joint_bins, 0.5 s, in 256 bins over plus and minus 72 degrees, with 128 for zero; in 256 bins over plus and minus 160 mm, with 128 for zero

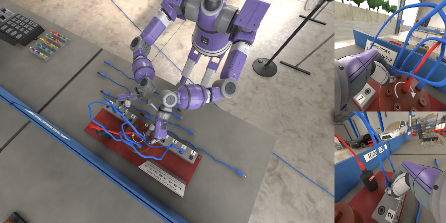R joints 82 23 -61 83 -2 -93 137, 690 -173 97, 71 8 -70, 17 -98 7, 3, tips 16 34 124, 16 59 125, 7 45 63, -10 43 55. L joints 91 14 -58 71 10 -72 113, 744 49 153, 55 -39 -73, -64 -77 -7, 3, tips 17 -34 124, 16 -59 125, 6 -45 63, -11 -44 55. Torso joints 436. Base. Camera 822 220 871, -32 -21 -92, -53 85 -1

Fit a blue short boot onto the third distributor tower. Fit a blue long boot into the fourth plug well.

126 127 128 126 126 130 129 0 128 137 122 130 119 121 128 128 128 128 128 128 127 127 128 126 127 130 129 0 129 119 121 130 137 121 128 128 128 128 128 128 128 128 128 128
